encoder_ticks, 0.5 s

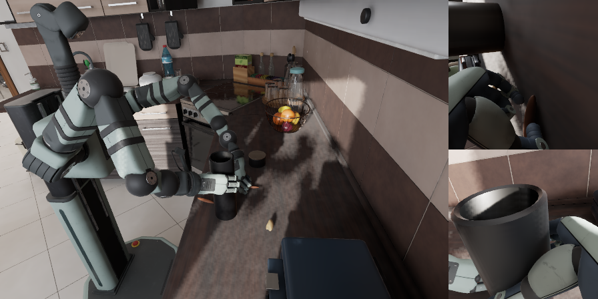R joints 136 0 -27 115 -68 23 21, 545 -141 983, 18 83 -53, 98 -20 1, 66, tips 13 -5 105, 18 73 105, 4 75 105, -10 73 102. L joints 107 13 44 80 1 -8 -119, 615 -21 846, 60 -7 -80, 15 99 3, 17, tips 13 -18 91, 14 -59 91, 5 -37 62, -8 -34 55. Torso joints 664. Camera 642 -738 1431, -13 86 -50, 99 11 -7
3594,2043,1738,3353,1274,2313,2282,66,13,-5,105,18,73,105,4,75,105,-10,73,102,3262,2194,2546,2956,2061,1952,689,17,13,-18,91,14,-59,91,5,-37,62,-8,-34,55,664

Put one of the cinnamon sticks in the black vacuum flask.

3594,2043,1738,3352,1275,2311,2285,51,12,22,107,17,54,104,4,65,104,-10,68,102,3262,2194,2546,2956,2062,1952,689,5,14,-27,89,15,-50,89,5,-37,57,-9,-34,51,664
